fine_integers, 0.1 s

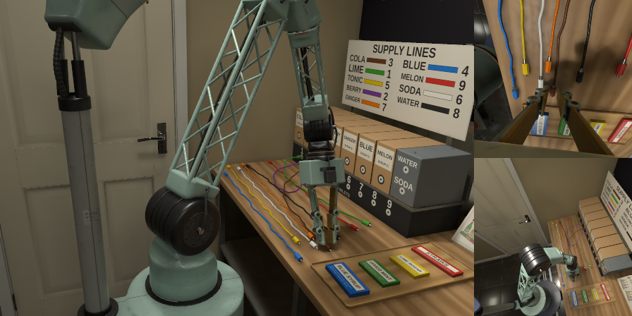R 95 -463 40, -34 2 -94, -6 -100 0, 25. Base. Camera -791 156 638, 89 -32 -32, -33 -94 2
9476,-46296,4002,-30800,885,5490,2478,0,0,0

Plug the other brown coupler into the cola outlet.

9575,-46314,2902,-30788,1041,5459,2477,1,-4,-2
